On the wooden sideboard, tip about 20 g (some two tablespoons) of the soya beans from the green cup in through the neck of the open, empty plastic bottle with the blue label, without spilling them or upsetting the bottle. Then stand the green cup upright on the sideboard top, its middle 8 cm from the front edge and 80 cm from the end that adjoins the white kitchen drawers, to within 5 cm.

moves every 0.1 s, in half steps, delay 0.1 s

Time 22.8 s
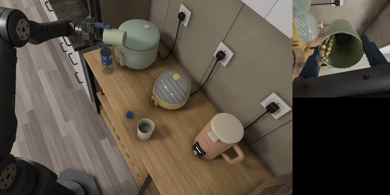C557 R475656431597491476500406534074

R501500502487500501500
R496498489539496488500
R495498484567494483500
R497500488562494484500
R502500499512498497500
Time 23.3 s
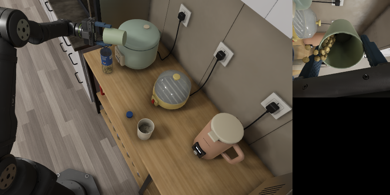C557 R475655430597490476496402521074

R502500511461504509500
R502500515435508516500
R504502514438506514500
R501498502488500503500
R497498488540496490500
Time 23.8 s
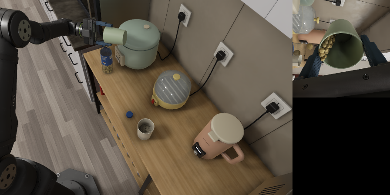C557 R475656433596490476504414551074

R495498484565494484500
R497500488561494485500
R499500498511498496500
R502500511458504509500
R503500517433508517500
